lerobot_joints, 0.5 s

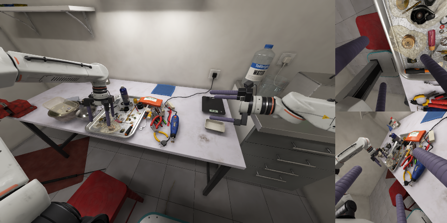R joints 153 56 28 119 34 -38 99, 562 -86 1026, 25 94 -25, 95 -29 -13, 116. L joints 157 43 3 96 -13 -101 -56, 493 469 865, -32 1 -95, 94 -6 -32, 116. Torso joints 545. Camera 137 20 1311, 74 17 -65, 23 -97 0
{"right_j1.pos": 153.3, "right_j2.pos": 56.3, "right_j3.pos": 28.1, "right_j4.pos": 118.9, "right_j5.pos": 34.1, "right_j6.pos": -38.0, "right_j7.pos": 99.2, "right_grip.pos": 100, "left_j1.pos": 157.4, "left_j2.pos": 42.9, "left_j3.pos": 3.2, "left_j4.pos": 96.5, "left_j5.pos": -12.6, "left_j6.pos": -100.5, "left_j7.pos": -55.8, "left_grip.pos": 100, "t1.pos": 544.6}

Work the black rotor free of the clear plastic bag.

{"right_j1.pos": 153.2, "right_j2.pos": 56.3, "right_j3.pos": 28.1, "right_j4.pos": 119.0, "right_j5.pos": 34.1, "right_j6.pos": -37.9, "right_j7.pos": 99.1, "right_grip.pos": 100, "left_j1.pos": 155.5, "left_j2.pos": 53.9, "left_j3.pos": 12.7, "left_j4.pos": 94.3, "left_j5.pos": -23.8, "left_j6.pos": -102.1, "left_j7.pos": -60.6, "left_grip.pos": 100, "t1.pos": 545.5}
